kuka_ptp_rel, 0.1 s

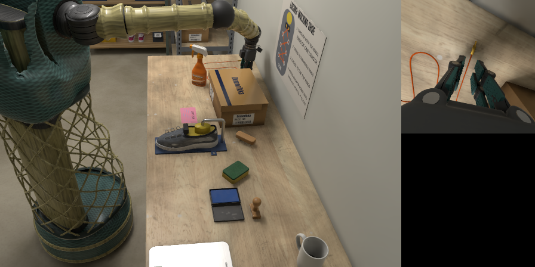R joints 98 52 49 66 -66 -63 -128, 824 -591 44, -5 4 -100, -73 -69 1, 24. Torso joints 775. Base. Camera -849 -1251 1032, 68 38 -63, 51 -86 4

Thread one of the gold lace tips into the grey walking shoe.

PTP_REL {A1 -0.53, A2 -0.23, A3 0.03, A4 -0.60, A5 0.30, A6 0.27, A7 -0.42}
GRIP(19.5)
